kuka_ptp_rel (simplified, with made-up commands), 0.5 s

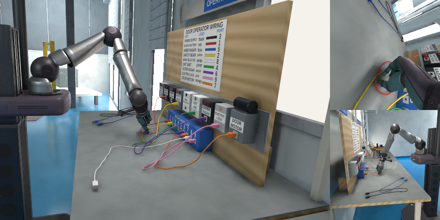R joints -17 61 -39 106 -78 -70 -4, 533 14 15, 43 0 -90, 0 100 0, 5, tips 14 33 125, 15 61 125, 6 43 75, -10 40 67, -21 39 60. Torso joints 720. Base. Camera 228 -1167 392, 32 93 -21, 95 -31 6

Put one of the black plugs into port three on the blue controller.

PTP_REL {A1 -4.24, A2 -3.09, A3 1.83, A4 8.84, A5 4.41, A6 2.20, A7 -5.26}
SET_thumb({thumb_x 0.7, thumb_y 0.1, thumb_z -1.0})
